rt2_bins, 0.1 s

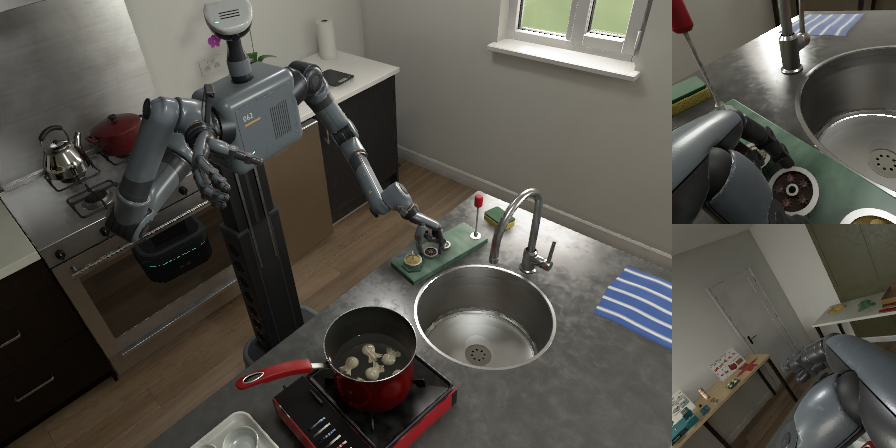R 511 -382 1584, 89 25 -37, 29 -96 5, 96, tips 17 -13 122, 29 106 123, 6 107 125, -18 107 121. L 549 237 948, 29 -34 -90, -69 -72 5, 27, tips 16 -15 123, 26 -75 125, 6 -44 68, -13 -40 60. Base. Camera 1239 -839 2100, -57 54 -62, 75 66 -11

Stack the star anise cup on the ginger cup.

0 128 128 128 128 128 128 0 128 128 128 128 128 128 128 128 128 128 128 128 128 128 134 128 128 128 222 128 128 128 128 128 128 128 128 128 128 128 128 128 128 128
